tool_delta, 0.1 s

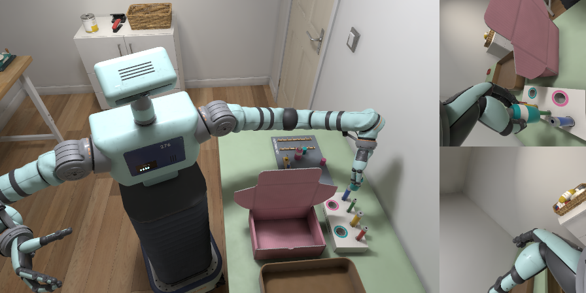R -318 535 231, 99 -10 10, 10 2 -99, 81, tips 13 -10 103, 18 89 104, 3 90 105. L 470 802 611, 25 96 -14, 50 0 87, 25, tips 13 -20 104, 20 -58 105, 5 -58 105. Base. Camera 1804, -1 72 70, 100 2 0

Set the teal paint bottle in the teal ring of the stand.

R500500500500500500500 L492452507506500516485t501487497i499507498m500506498 B500500500
